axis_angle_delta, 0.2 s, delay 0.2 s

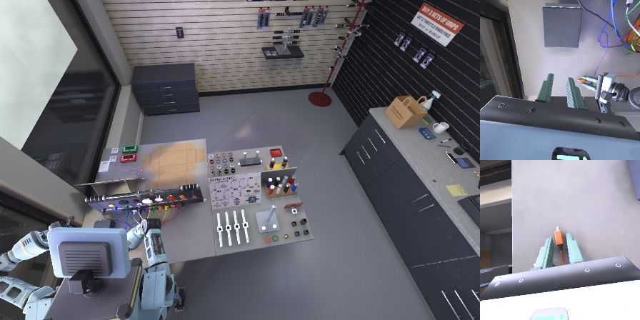R 313 188 18, -6 62 -78, 100 9 -1, 26. L 413 317 246, 8 -2 -100, -19 -98 0, 26. Base. Camera -70 -601 1642, 56 -11 -82, -15 -99 3

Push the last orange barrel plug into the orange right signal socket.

right position: 0.0 0.0 0.0; gripper: 0.0
left rotation: -0.64 -0.04 0.77 0.1
base: 0.0 0.0 0.0
